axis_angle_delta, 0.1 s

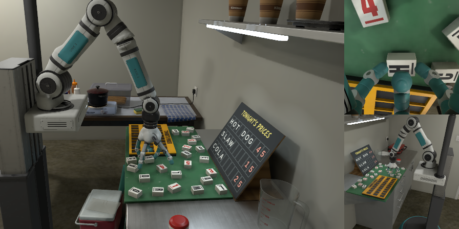R 461 -74 43, 0 0 -100, -74 67 0, 96, tips 0 -119 127, 111 -36 129, 16 22 148, 13 -17 93, -27 -9 147. Base. Camera 365 -1251 653, 15 93 -32, 99 -14 5

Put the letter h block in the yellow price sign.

position: 0.1 0.5 2.5; rotation: -0.23 -0.97 0.10 0.1; gripper: 8.1; thumb: 0.0 0.1 0.0; index: 0.0 0.0 0.0; middle: -1.0 -0.8 -0.5; ring: 0.0 0.1 0.0; little: 1.1 0.7 -0.5
